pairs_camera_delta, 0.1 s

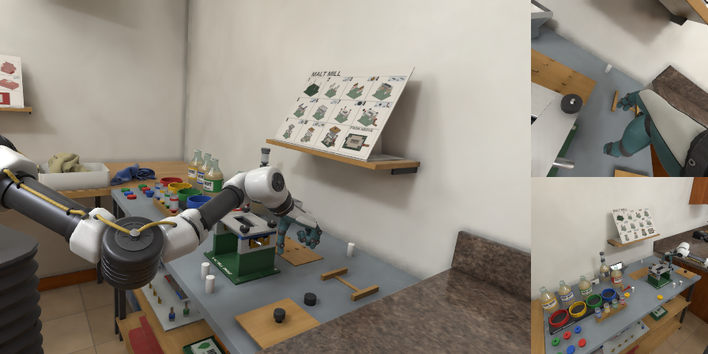R 79 182 872, -4 94 33, 90 -11 43, 75, tips 16 3 125, 24 92 126, 6 95 125, -10 40 67, -21 39 59. Base. Camera 471, 8 -97 -22

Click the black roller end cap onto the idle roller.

position x=+20 y=+38 z=-31 rotation rx=-3.7 ry=+4.4 rz=+2.2 grip=-16 thumb thumb_x=-1 thumb_y=+9 thumb_z=-1 index index_x=+0 index_y=-8 index_z=-1 middle middle_x=+0 middle_y=-12 middle_z=+0 ring ring_x=+0 ring_y=+0 ring_z=+0 little little_x=+0 little_y=+0 little_z=+0
